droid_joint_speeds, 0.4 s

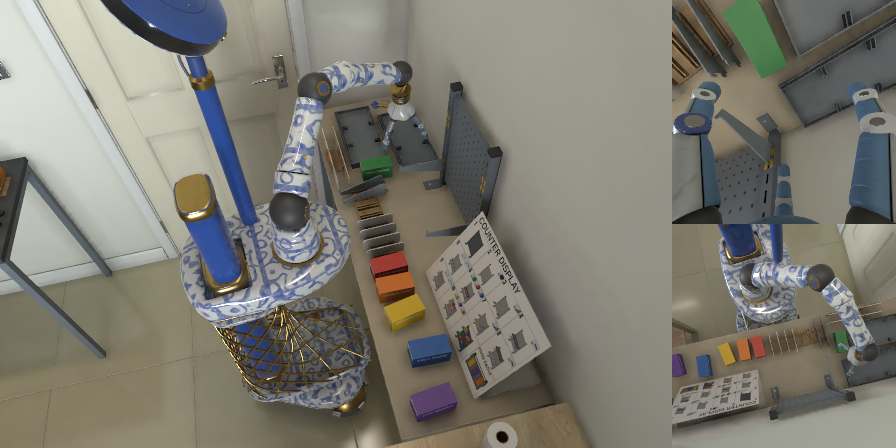R joints -60 50 -43 75 34 66 -11, 524 326 985, 4 0 -100, 90 44 3, 142, tips 0 -82 147, 71 41 146, -71 41 146. Torso joints 577. Base. Camera 0 -922 2217, 12 60 -79, 95 -29 -8

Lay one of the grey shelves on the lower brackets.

[0.00, -0.01, 0.00, 0.01, 0.00, 0.00, -0.01, 0.00, 0.000, 0.000, 0.000, 0.000, 0.000, 0.000, 0.000, 0.000, 0.000, 0.000, 0.010, 0.136, 0.002]
